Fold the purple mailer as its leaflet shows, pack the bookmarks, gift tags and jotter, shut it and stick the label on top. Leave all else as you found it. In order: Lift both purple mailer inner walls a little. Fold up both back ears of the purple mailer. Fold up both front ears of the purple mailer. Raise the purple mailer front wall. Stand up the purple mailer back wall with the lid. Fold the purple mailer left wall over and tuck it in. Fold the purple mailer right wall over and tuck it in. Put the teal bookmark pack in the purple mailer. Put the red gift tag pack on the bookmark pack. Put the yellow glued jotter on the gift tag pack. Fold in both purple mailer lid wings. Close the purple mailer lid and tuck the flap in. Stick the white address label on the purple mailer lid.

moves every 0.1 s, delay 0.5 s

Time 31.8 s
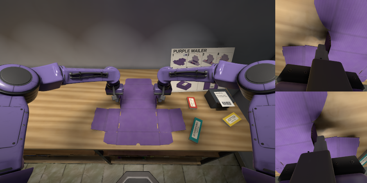C550 R539656359500600500600500501000e585557303 L469656359500600501600500500000e420561302 E500550

R515504434e523482476 L483504434e472486476
R515504434e520483477 L484504435e474488476
R514507438e516488481 L485507439e478492479
R512511445e512493486 L487511445e482497484
R509517458 L490517458e489503492
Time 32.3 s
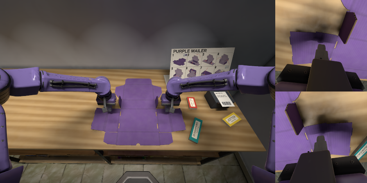C550 R547659341500600501600500501000e597551297 L460658340500600501600500500000e408555295 E500550

R506519471 L493520471
R504515484 L496515485
R502508493 L498508493
hold
hold
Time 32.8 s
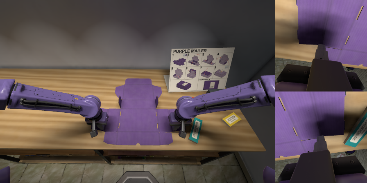C550 R554661314500600501600500501000e605545288 L453661314500600501600500500000e397550285 E500550

hold
R498506501 L503506499500499500500
R496512501 L505512498
R494512501 L507512498
R494507501 L506507499
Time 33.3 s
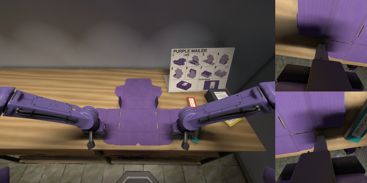C550 R556666306500600500600500501000e606546288 L451666306500600501600500500000e396552284 E500550

R494502500 L506502499
R495500500 L506501499
R496499500 L504500499
R498498501 L503498500
R498495500 L504495500
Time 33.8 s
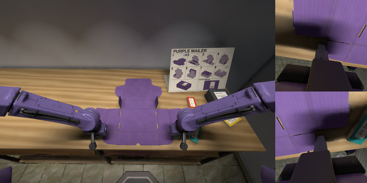C550 R555669306500600500600500501000e604548291 L453669305500600500600500501000e398553287 E500550

R497491500 L504491500
R495485499 L505485499e496494494
R493481500 L506481500
R491479500 L509478500
R489479500e502490491 L511479500
